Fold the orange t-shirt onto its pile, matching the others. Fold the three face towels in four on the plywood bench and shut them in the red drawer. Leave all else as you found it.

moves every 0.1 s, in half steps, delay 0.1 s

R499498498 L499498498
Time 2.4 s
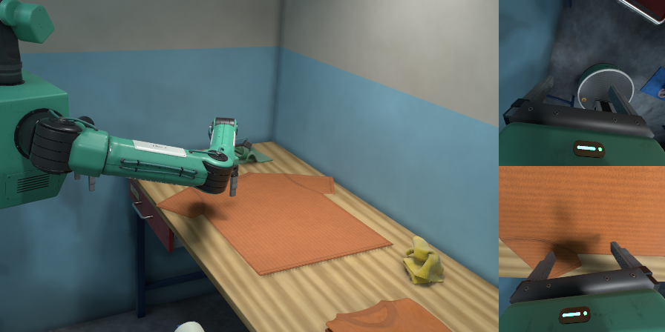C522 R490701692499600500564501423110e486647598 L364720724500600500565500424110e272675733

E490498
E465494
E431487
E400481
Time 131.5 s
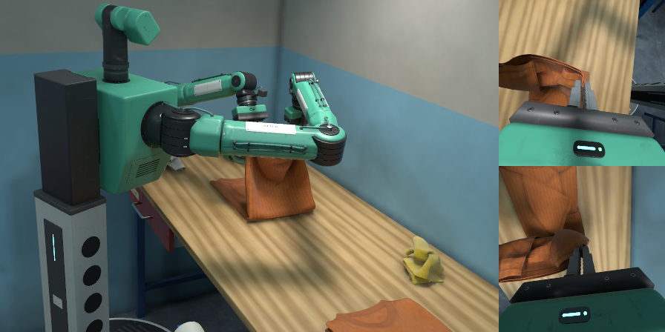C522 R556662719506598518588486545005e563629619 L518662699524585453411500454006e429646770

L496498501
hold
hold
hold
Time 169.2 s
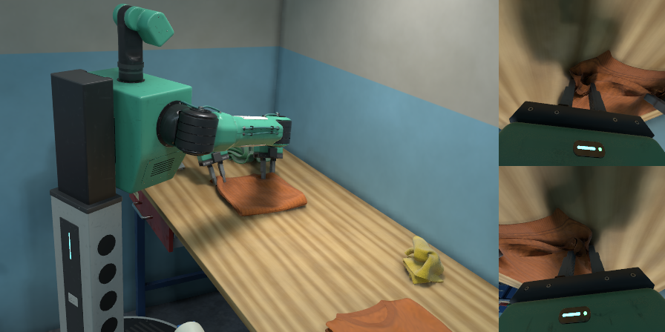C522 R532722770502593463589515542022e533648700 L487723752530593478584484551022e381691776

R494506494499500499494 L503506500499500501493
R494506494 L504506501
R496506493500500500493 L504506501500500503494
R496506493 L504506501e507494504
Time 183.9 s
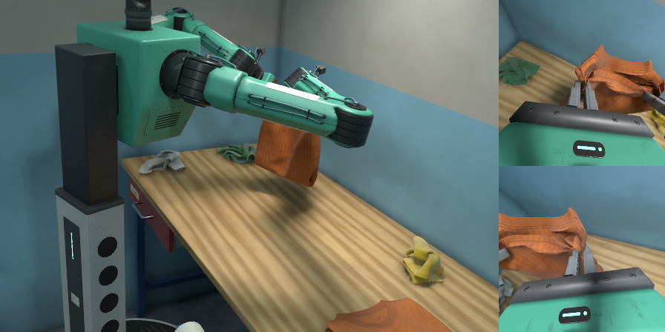C522 R569633712539561569583510444008e571604583 L538630741563561549566491426007e444577782

B503476438
B503474433
B503473429
B504471424
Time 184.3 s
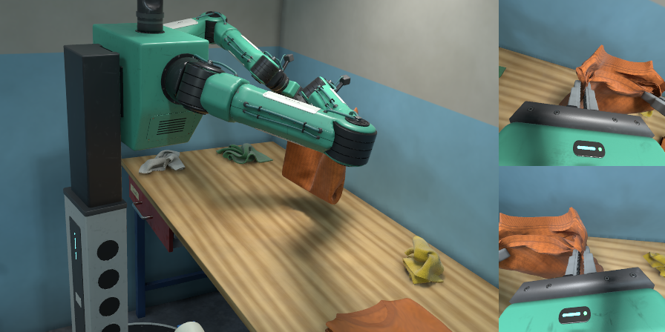C522 R587633677551561561571510430008e565604550 L562630711570561536552491415007e476577769

B504470421
B504469418
B504468417
B504467416
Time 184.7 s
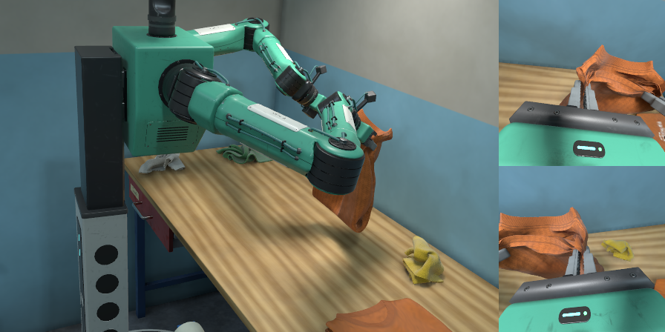C522 R600634628564561547553510416008e549604510 L583630668577561519531491405007e514577744

B503467416
B503468416
B504468417
B504469418
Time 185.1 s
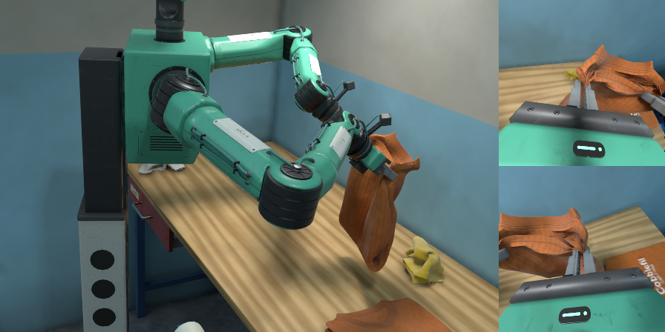C522 R601634574574561530531510405008e522604473 L595630616579561499506491401007e546577708

B503470421
B503472425
B504473429
B504474434
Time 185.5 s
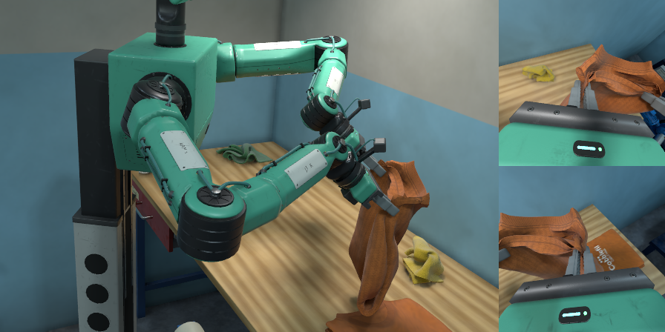C522 R590634525579561512507510401008e489604445 L594630567577561481483491402007e568577668

B503476439
B503479445
B503481450
B502484457
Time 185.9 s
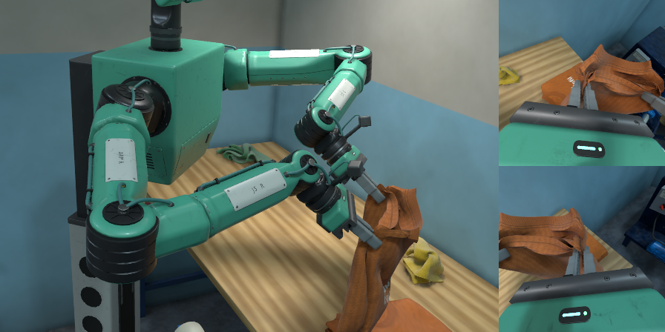C522 R573634489580561497489510401008e460604429 L584630530572561467465491407007e578577634

B502487465
B502490473
B501492480
B501495487
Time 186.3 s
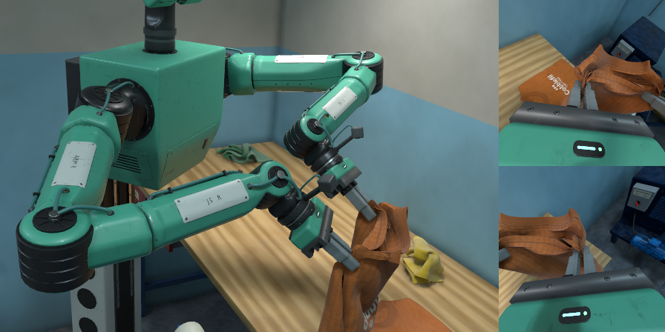C522 R560633469579560488478510403008e441604422 L576630509568561459455491411007e581577613

hold
hold
hold
hold
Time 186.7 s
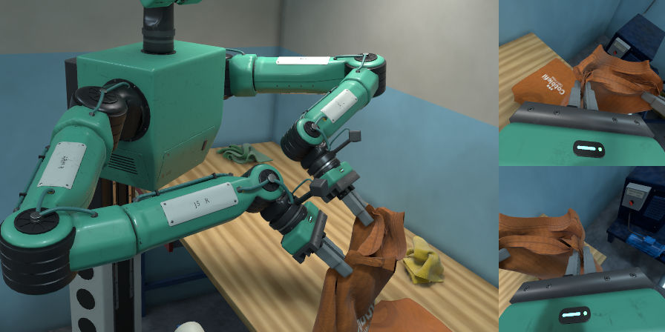C522 R557633465578561487476510403008e437604421 L574630505567561458453491412007e581577608

hold
hold
hold
E504499
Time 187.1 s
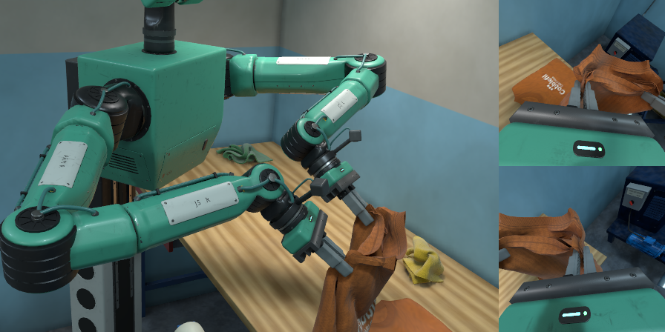C522 R557633466578561487476510403008e437604421 L574630505567561458453491412007e581577608

E521497
E545494
E562492
E558493
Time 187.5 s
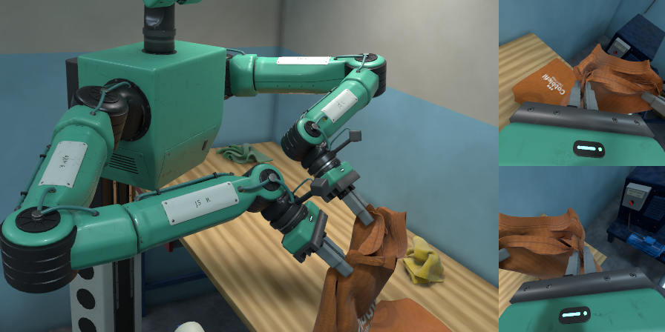C522 R557633466578561487476510403008e437604421 L574630505567561458453491412007e581577608

E538495
L500498504
hold
hold
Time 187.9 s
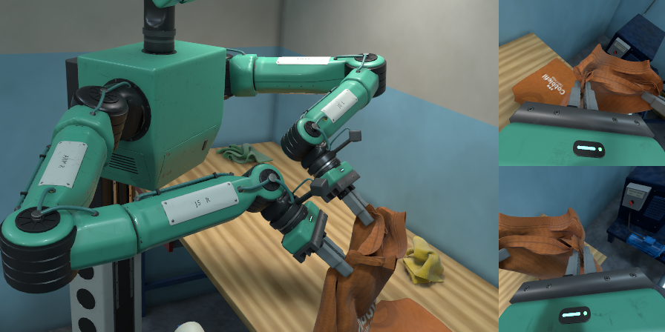C522 R557633466578561487476510403008e437604421 L574630505567561458453491412007e581577608

hold
hold
hold
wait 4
R515496508500506500500 L521496502499506498500
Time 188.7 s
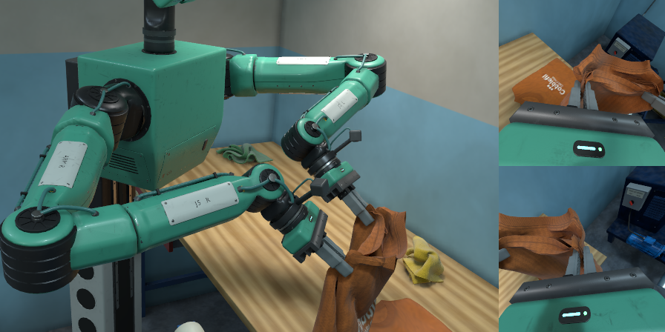C522 R557633466578561487476510403008e437604421 L574630505567561458453491412007e581577608

R530496509499512498500 L544496499499512498500
R540498513499514498500 L557498501498514501500
R538498513497514499500 L557498501498516501500e506500540
R535496510497516499500 L552496499499516498500e505496536
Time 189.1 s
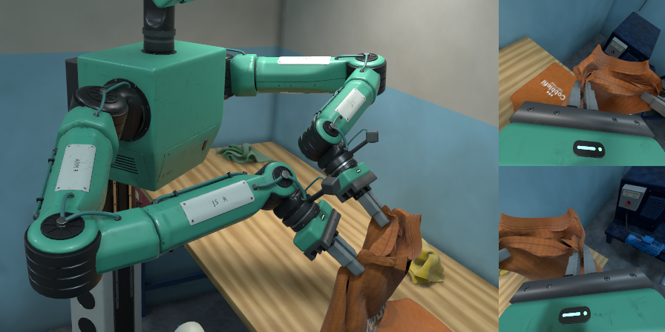C522 R564634467577560480469510406008e445607422 L584630505564561452446490416007e582578614

R532496509499516498500 L549494497499514496500e505504530
R534496508499514498500 L552496499497514499500e505508530
R535498510499514498500 L552498500497514499500e504502532
R537498511497514499500 L552498500497516499500
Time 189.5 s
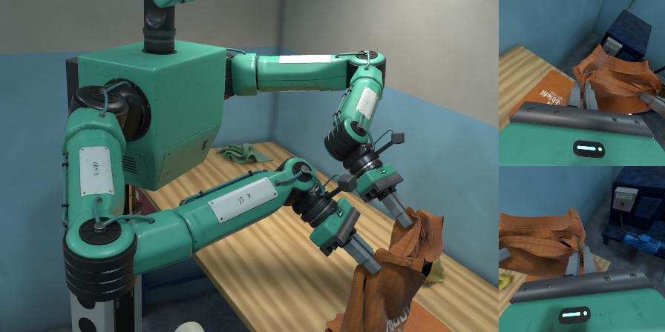C522 R571633469575559472459510409008e457609425 L595630504559559445437491423007e583578622

R537496511497514499500 L552496499499516498500
R535496510499514498500 L554496500499514498500
R533498511499514498500e554502525 L552496499497514499500
R535498510499514498500 L552496499497514499500
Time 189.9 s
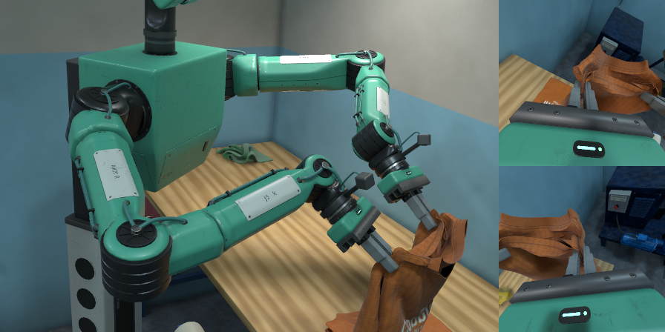C522 R580633470572559464449509414008e468611429 L607630503553559439429491430007e584578627

R535496510497516499500 L552498499499516498500
R538498513497518499500 L554500498499516498500
R541498517497518499500 L555500495497518499500e499490496
R541500517499518498500 L556500493497520499500
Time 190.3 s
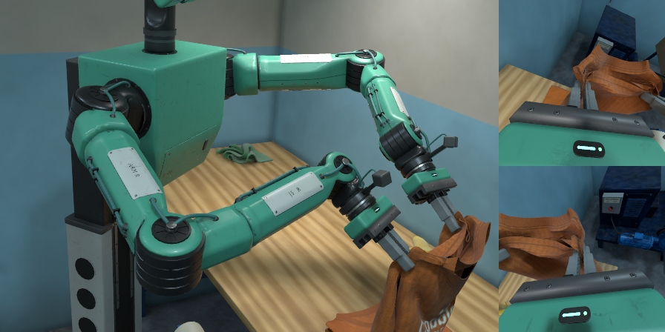C522 R588634473568558455439509421008e480612435 L619630502546558433422491438007e584578630

R538498515499518496500 L556500493497520499500
R538500515497518497500 L555500494499518498500
R540500515497520499500e558496545 L555498494499518498500
R540500515497520499500 L555498494497520499500
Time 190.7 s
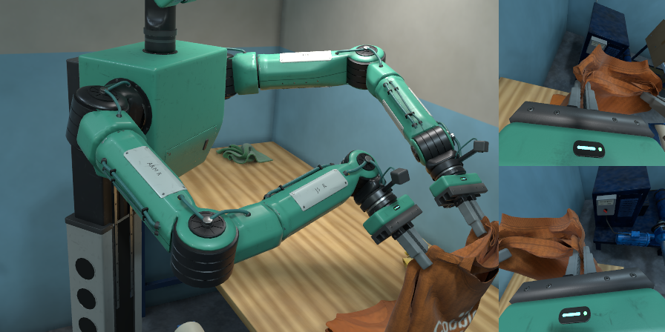C522 R597634476562557445429509430008e492614443 L632631500537557427414491450007e584575627

R541500517497518499500 L555498494497520499500
R541500517499518498500 L555502494497520499500
R536498516499518498500 L548500493497518497500
R519498509 L526500496499512498500
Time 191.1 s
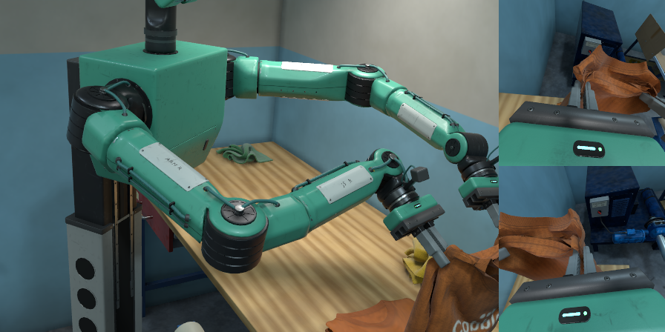C522 R607635479553556437420509440008e503613454 L645631499526556421408491462007e584587624

R503496503 L504496499
hold
L494496500499500498500
hold
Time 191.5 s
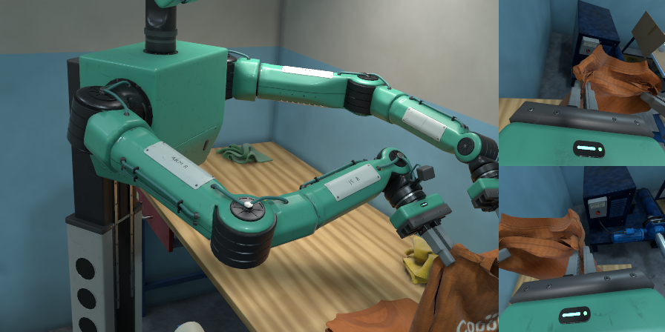C522 R608635480552555435419509442008e506613458 L647631498524556420407491466007e584592621

hold
hold
R497500499 L494496500
R497500497 L493496498
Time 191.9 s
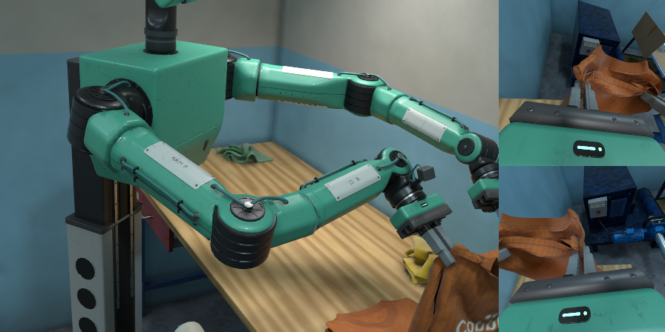C522 R609635480552556435419509442008e506613458 L648632498524555420407491466007e584593621

hold
hold
hold
hold
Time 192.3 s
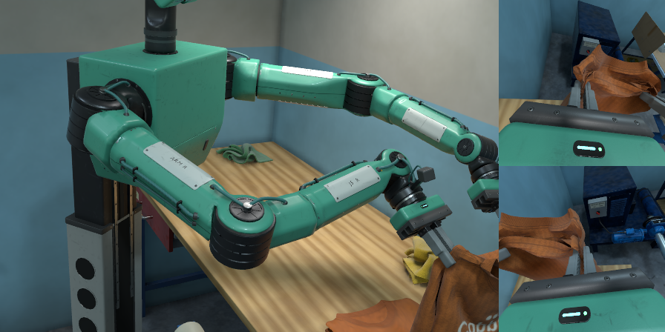C522 R609635479552555435419509442008e506613457 L647631498524555420407491466007e584592621

hold
hold
hold
hold
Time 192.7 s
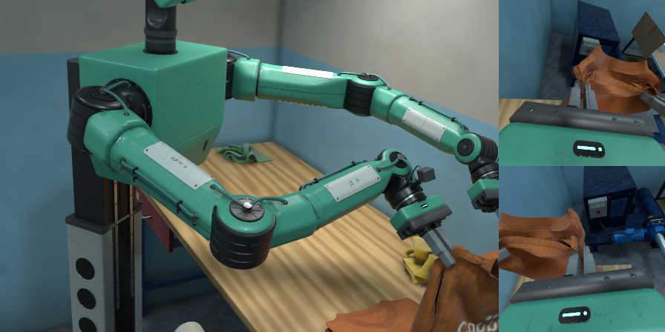C522 R609635479552555435419509442008e506613457 L647631498524555420407491466007e584592621

hold
hold
hold
hold
hold
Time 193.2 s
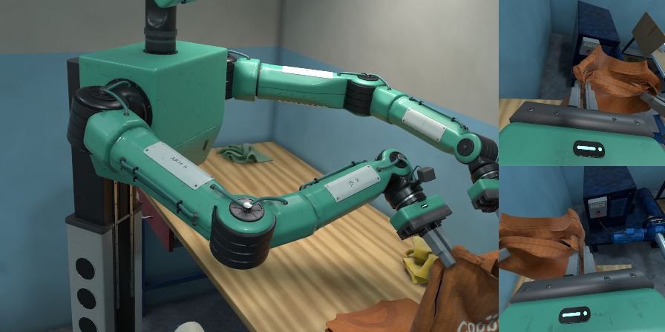C522 R609635479552555435419509442008e506613457 L647631498524555420407491466007e584592621

hold
hold
R501512483490500495500 L500510487490500495500
R506526467480500489500 L504524472480500489500
R510536459477498488500 L505534463477500488500
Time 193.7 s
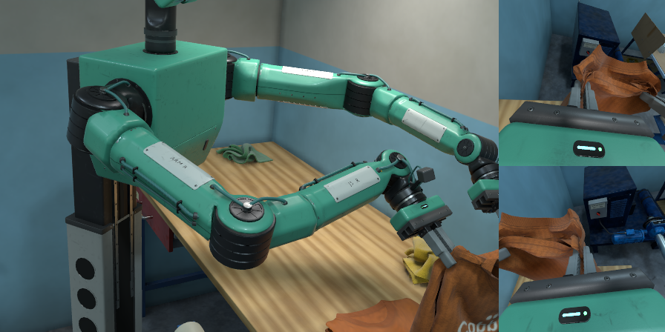C522 R609636478553553434419508442008e506613457 L648632497525553419406492466007e584594620

R510534459479498488500 L507532462477498488500
R508532460477498488500e493512498 L506530465477498488500
R508528464479498488500 L503526470479498488500
R504516480487498493500 L499516484487498492500
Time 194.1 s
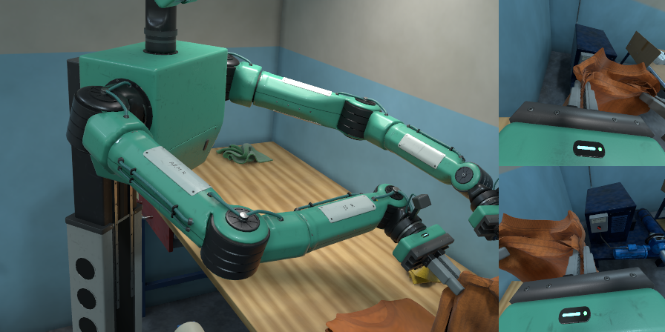C522 R612644469557537427420506440008e503617456 L650640489529537412406494466007e581610614

R498506494495500497500
L497494503497500499500
hold
hold
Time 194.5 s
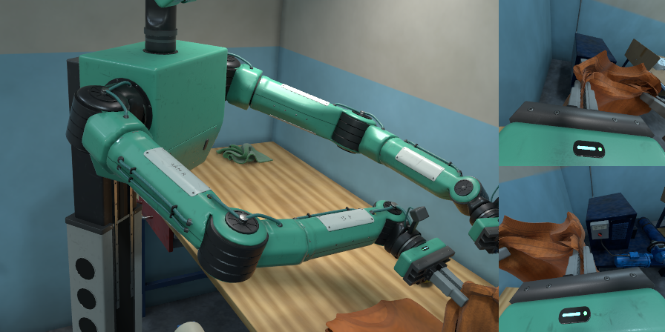C522 R613647466559530425421505439008e502618455 L651643486531531410406495466007e579616612

hold
hold
L494492502
R496496499 L492492502
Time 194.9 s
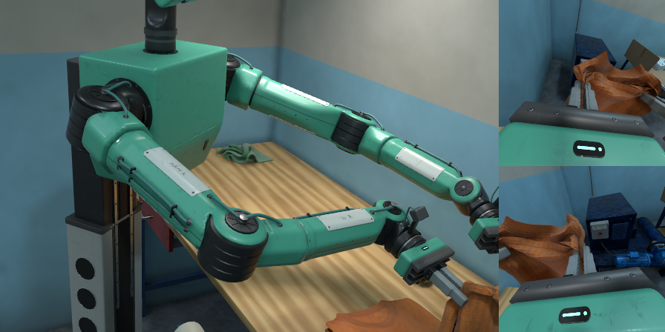C522 R613647466559530425421505439008e502618455 L651643486531530410406495466007e578617612

hold
hold
hold
hold
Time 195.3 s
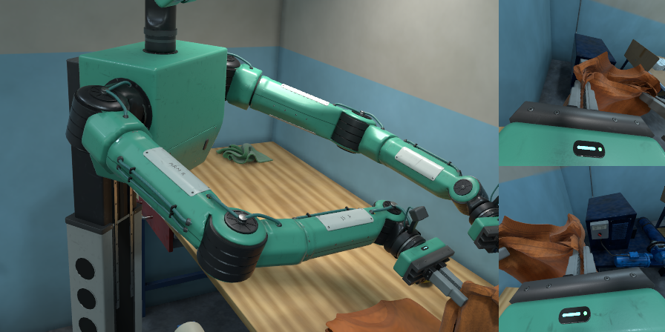C522 R612647466559530425421505439008e502618455 L650642486531530410406495466007e579616612

R499496503
hold
R496506499 L494504500
R495520497 L493518498
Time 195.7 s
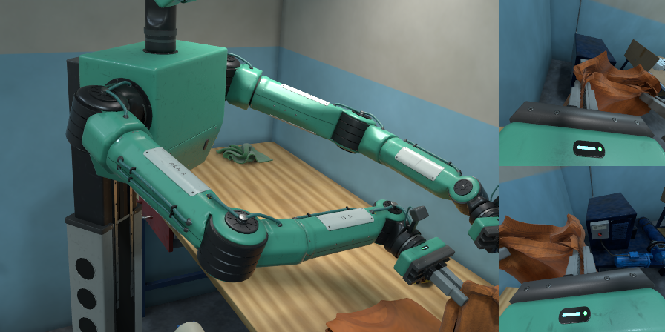C522 R613647466559530425421505439008e502618455 L650642486531530410406495466007e579616612

R494530495 L492528496
R492532496 L491532497
R490528507 L488526508
R482520524e505510509 L483518526e503510524
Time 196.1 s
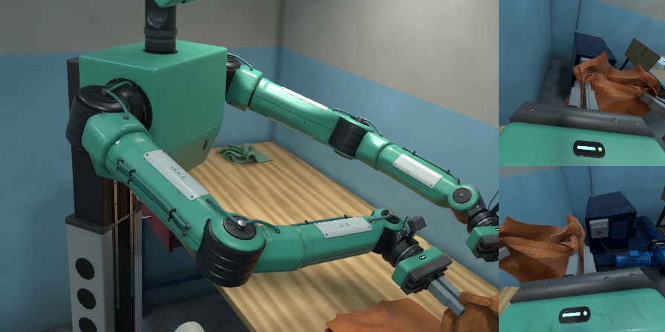C522 R612652465559530425421505440008e501621456 L650648485531530410406495466007e577621610

R480514538 L478512538e509504541
R479512540 L475510541
R479518540 L475516539
R480522536 L476522539
